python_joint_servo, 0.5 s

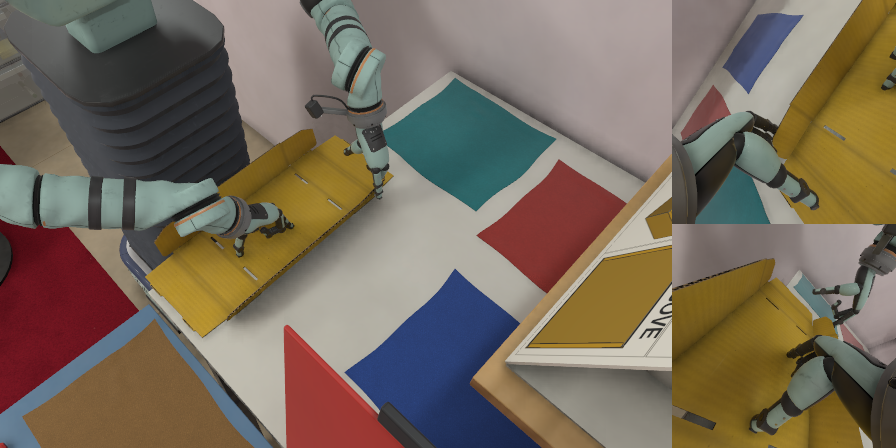R joints 55 37 -73 81 98 -46 -25, 456 -57 10, -1 -1 -100, 19 98 -1, 62, tips 13 -11 102, 13 91 103, 5 37 62. L joints 36 22 -29 87 59 -104 60, 499 143 54, -30 5 -95, -94 15 31, 61, tips 13 11 103, 13 -89 104, 5 -36 63. Torso joints 313. Base. Camera 915 -333 780, -42 41 -81, 71 71 -1
right.servo_j([0.951, 0.649, -1.281, 1.410, 1.711, -0.797, -0.435])
right.gripper.move(0.062)
right.move_thumb(0.013, -0.011, 0.102)
right.move_index(0.013, 0.091, 0.103)
right.move_middle(0.005, 0.037, 0.062)
left.servo_j([0.630, 0.381, -0.498, 1.510, 1.035, -1.822, 1.039])
left.gripper.move(0.061)
left.move_thumb(0.013, 0.011, 0.103)
left.move_index(0.013, -0.089, 0.104)
left.move_middle(0.005, -0.036, 0.063)
torso.move(0.313)
base.move(0.000, 0.000, 0.000)

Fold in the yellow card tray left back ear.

right.servo_j([0.937, 0.641, -1.275, 1.392, 1.717, -0.785, -0.464])
right.gripper.move(0.047)
right.move_thumb(0.013, -0.005, 0.102)
right.move_index(0.013, 0.092, 0.102)
left.servo_j([0.574, 0.383, -0.499, 1.673, 1.082, -1.964, 1.163])
left.gripper.move(0.060)
left.move_index(0.013, -0.088, 0.104)
